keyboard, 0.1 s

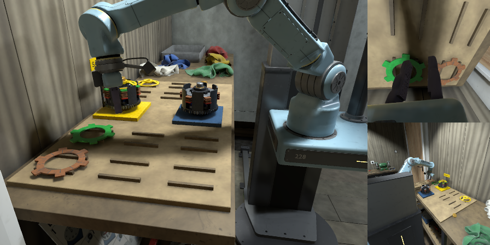R -161 228 598, 13 97 -19, 26 -22 -94, 28. Base. Camera 343, 0 41 91, 100 0 0

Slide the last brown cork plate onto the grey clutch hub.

> a9 f1 s7 i1 q4 j2
